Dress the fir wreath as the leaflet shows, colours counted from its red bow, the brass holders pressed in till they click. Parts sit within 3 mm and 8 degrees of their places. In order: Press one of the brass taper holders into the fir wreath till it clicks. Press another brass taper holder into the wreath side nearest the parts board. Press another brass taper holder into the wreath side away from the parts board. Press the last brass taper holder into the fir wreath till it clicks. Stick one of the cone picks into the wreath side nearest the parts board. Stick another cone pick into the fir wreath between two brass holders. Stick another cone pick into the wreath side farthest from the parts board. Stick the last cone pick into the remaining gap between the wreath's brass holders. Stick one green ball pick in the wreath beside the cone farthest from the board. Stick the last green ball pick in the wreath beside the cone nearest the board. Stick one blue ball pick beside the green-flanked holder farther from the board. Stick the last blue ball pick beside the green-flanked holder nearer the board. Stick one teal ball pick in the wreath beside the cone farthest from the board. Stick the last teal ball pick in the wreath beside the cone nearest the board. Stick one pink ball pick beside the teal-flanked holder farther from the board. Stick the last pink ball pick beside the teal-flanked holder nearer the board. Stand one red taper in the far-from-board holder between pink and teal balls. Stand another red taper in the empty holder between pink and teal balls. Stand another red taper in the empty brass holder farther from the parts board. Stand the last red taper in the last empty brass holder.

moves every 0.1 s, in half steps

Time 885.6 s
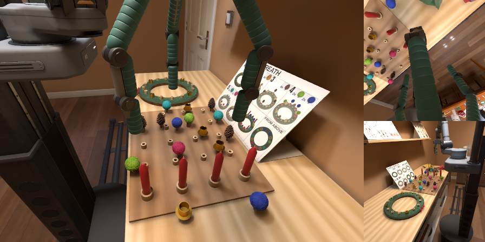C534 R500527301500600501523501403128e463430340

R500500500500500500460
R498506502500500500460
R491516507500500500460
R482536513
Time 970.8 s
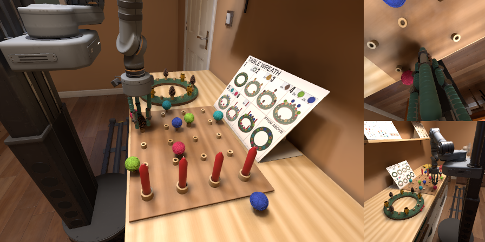C534 R460597393500600500542500409038e461465392

R500472500
R499448504
R498426512
R494422540
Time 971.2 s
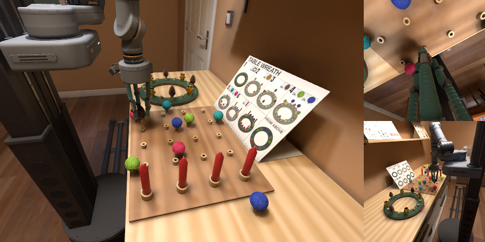C534 R460585395500600500542500409037e458454396

R489434571
R485456597
R483474611
R483482613
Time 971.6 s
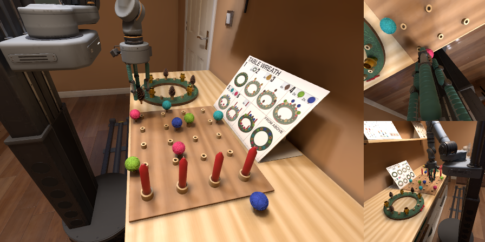C534 R456576415500600499542500409037e453444415

R483484611
R481484612
R481484612
R483484611
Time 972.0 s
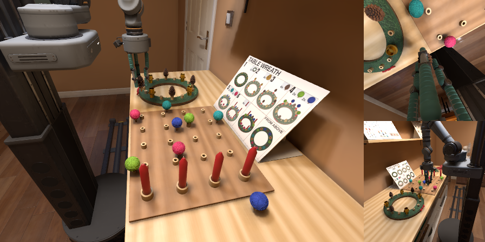C534 R452572439500600500543499409037e446440437

R483484611
R487480613
R478480616e393502566
R476478614e379512550
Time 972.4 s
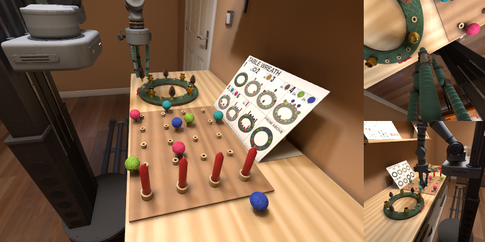C534 R449570459499600500542500409037e435439454

R476478614e431508556
R483490613e472502564
R493508608e488514563
R492538580
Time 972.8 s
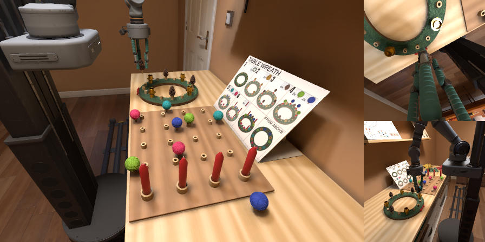C534 R445568485500600499543499409037e424441467

R489560547
R495556521
R501540506
R502520500
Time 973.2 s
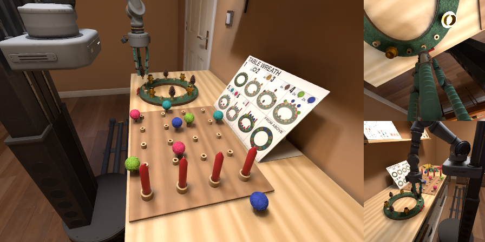C534 R443578489500600500542500409037e428450475

hold
hold
hold
hold
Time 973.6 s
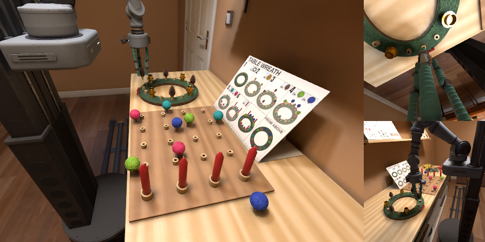C534 R443579489500600500543500409037e428450475

hold
R500508498
R503518496
R503534496
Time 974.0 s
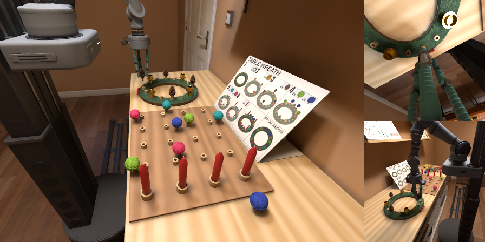C534 R443582489500600500543500410037e429452475

R503544496
R503542496
R500532498
R500524500
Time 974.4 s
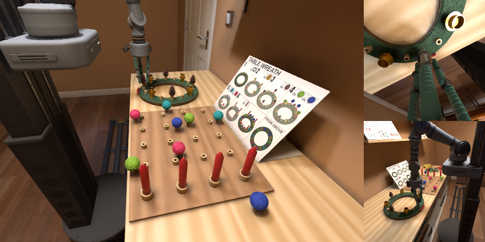C534 R444590488500600500542500409037e433458478

R500520500
R500518500
R500516500
R500510500
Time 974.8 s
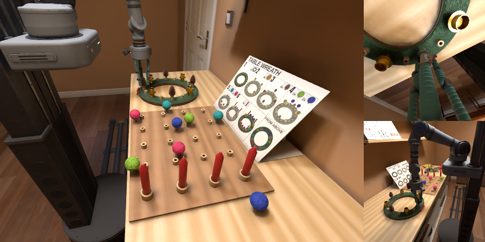C534 R444593488500600500542500409037e434462479

hold
hold
R500502500500500500513
hold
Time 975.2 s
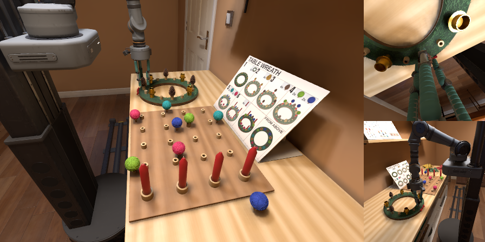C534 R444594488500600500542500409041e434462479

hold
hold
hold
hold
R500494500
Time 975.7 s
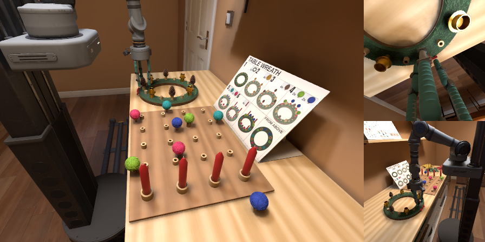C534 R444594488500600500542500409051e435463479

R500482500
R501462496500502500500
R501438492500504500500
R504430472500508500510
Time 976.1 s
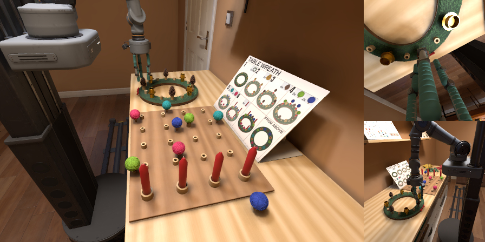C534 R444584487500600500541500409051e432455476

R507438440500512500500
R512458411500512502500e509456431
R512478397500512502500
R511490390498512502500e523484429
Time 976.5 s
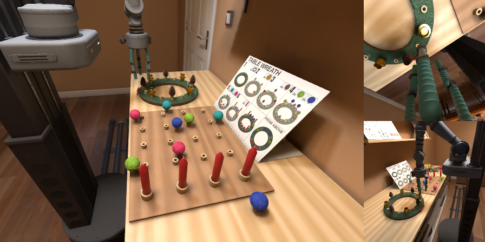C534 R446576471500600501533501406061e433445463

R511496390498512500500
R511496390498510500500
R513496391498510500500
R513496391500512502500
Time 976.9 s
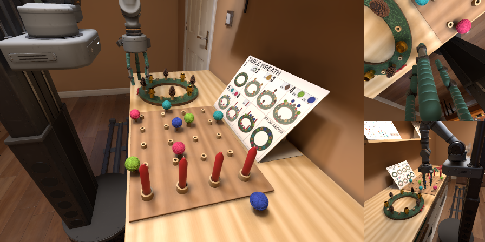C534 R449575445501600500525500403061e441443446

R513492389500512502500
R515492387498512502500e455504412
R513492389498512500500e449504421
R511488392500510498500e472500421
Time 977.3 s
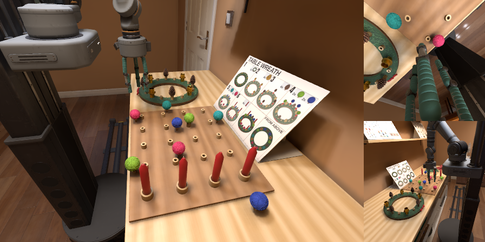C534 R452573422500600501516501401061e439443427

R513492389498510500500
R517498387498512502500
R513498387498512502500
R509494386498510500500e515500429
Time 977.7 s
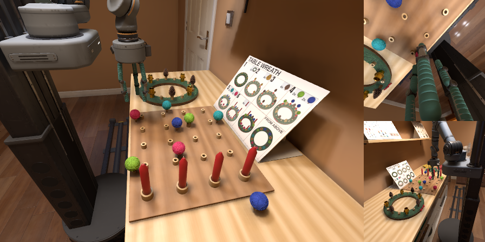C534 R455572401500600501509501400061e440443411

R509494388496510499500e527496429
R513494389498512502500e527496429
R513496389498512502500e523504429
R509494388498512500500
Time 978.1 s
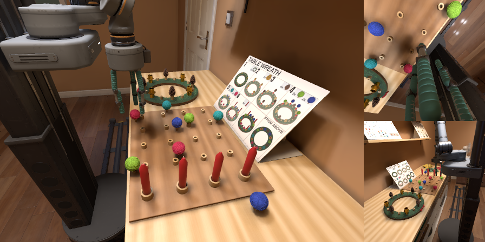C534 R458571375500600501499501400061e445443395

R507494390498512500500
R511494390498512500500
R512496393498512500500
R512508397498512500500
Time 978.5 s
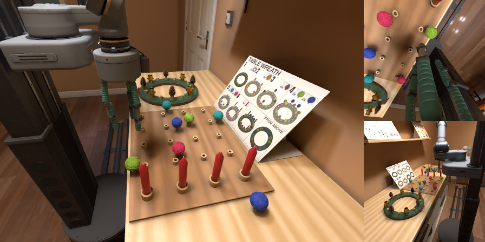C534 R461570354500600500492500400061e448446382

R509530404500512500500
R507554428498512500500
R505570464498512498500
R503568490498508498500
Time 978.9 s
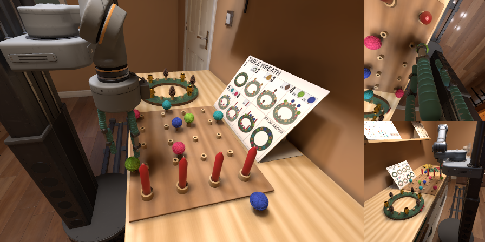C534 R463582339500600501482501402061e452457368

R500548500
R500524502
R500510502
R500502502498500500500
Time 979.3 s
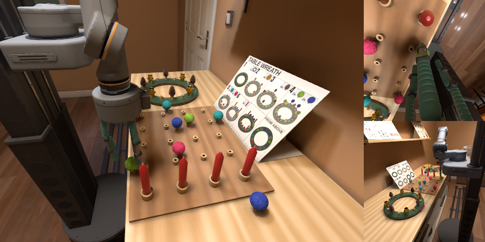C534 R463587339500600500482500402061e453462365

hold
hold
R502510500e500512502
R504522503
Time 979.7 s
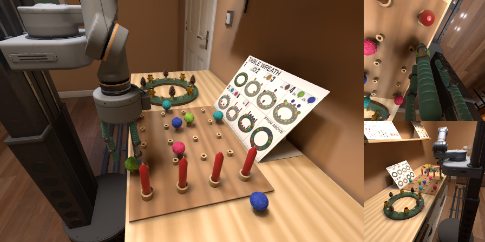C534 R463588339500600500482500402061e453463366

R503538505
R501548504
R502542502
R502528500
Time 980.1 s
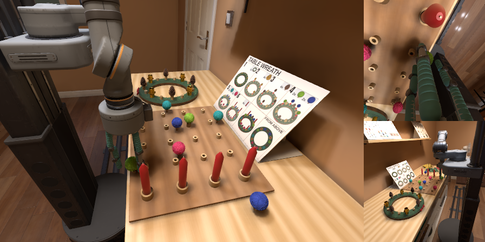C534 R463597340500600500482500402061e454470363

R500514500
hold
hold
R500498500500500500480
hold
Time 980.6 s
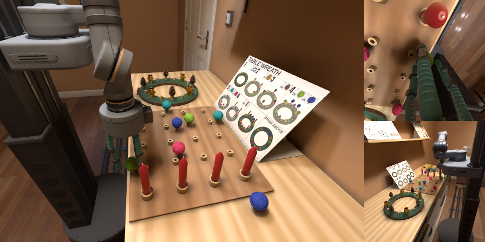C534 R463598340500600500482500402060e454471363

R500500500
hold
hold
hold
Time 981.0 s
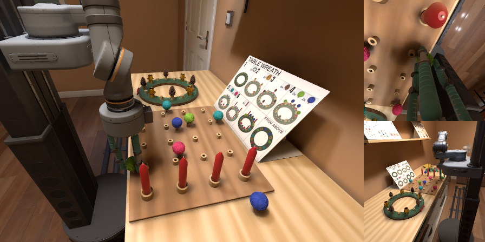C534 R463598340500600500482500402043e454471363

hold
R500500500500500500496
R500498500
R500488500
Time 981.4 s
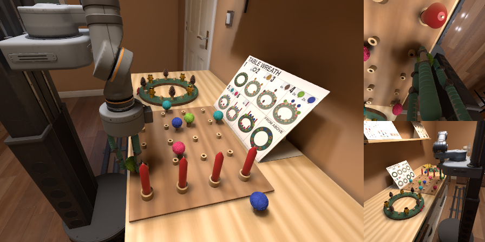C534 R463598340500600500482500402043e454471363

R500474500
R501448504500496500500
R502428512500492500500
R505426543502488500500
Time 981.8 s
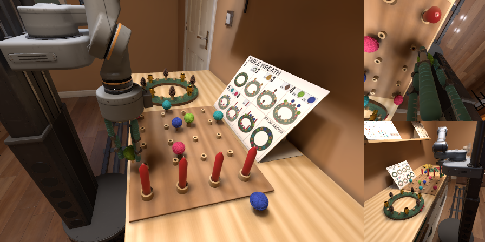C534 R464586342500600499485499401043e453462367

R511440575502484500500
R515462597500482502500
R517482610502484502500
R517492612502486500500
